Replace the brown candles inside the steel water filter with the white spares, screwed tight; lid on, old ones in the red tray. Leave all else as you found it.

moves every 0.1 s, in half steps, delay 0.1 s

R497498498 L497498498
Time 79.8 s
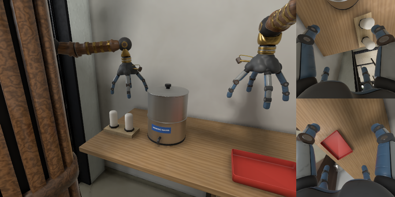C519 R618555426501600503597499475195t500390679i609500679m500609679r391500679e577464330 L470571510506600502506502400195t500610679i610500679m500390679r390500679e362504494

R497494498 L498494499
R497482501e503486507 L497484501e506484502
R497468501e502470508 L496470499e504468501
R497456498e503460507 L496458499e503458502
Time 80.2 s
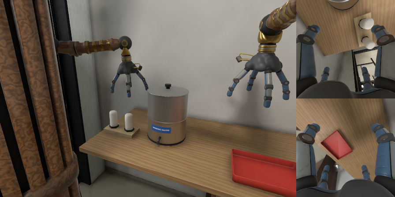C519 R618552426501600503597499475195t500390679i609500679m500609679r391500679e577462329 L470569511506600502506502400195t500610679i610500679m500390679r390500679e362503494

R497448498e504458505 L497450498e505458503
R496448499e503458507 L497450498e505458503
R496454499e503460507 L498456499e505458503
R497460501e502462508 L497460501e505460503
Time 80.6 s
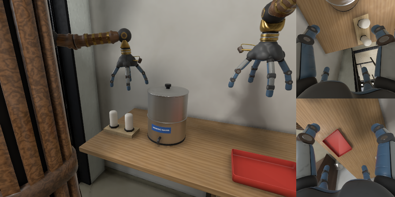C519 R618542426501600503597499475195t500390679i609500679m500609679r391500679e577453329 L470558510506600502506502400195t500610679i610500679m500390679r390500679e362493494

R497460501e502462508 L497462501e504460501
R497458501e503460507 L497460498e504458501
R497456498e501460506 L497458498e505458503
R497458498e501462506 L496460499e505460503
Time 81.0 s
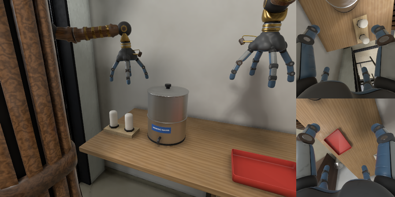C519 R618533426501600503597499475195t500390679i609500679m500609679r391500679e577444329 L470550510506600502506502400195t500610679i610500679m500390679r390500679e362484494

R496460499e502464508 L496462499e504460501
R496462499e502462508 L497464498e504460501
R497470498e501464510 L498470499e504460501
R498482499e501480510 L497484501e504474501
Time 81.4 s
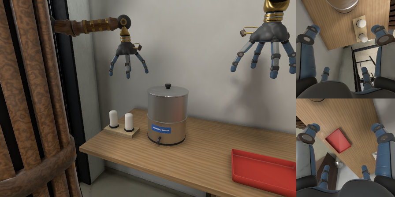C519 R618525426501600503597499475195t500390679i609500679m500609679r391500679e577435329 L470541510506600502506502400195t500610679i610500679m500390679r390500679e362476494

hold
L497498498
hold
hold
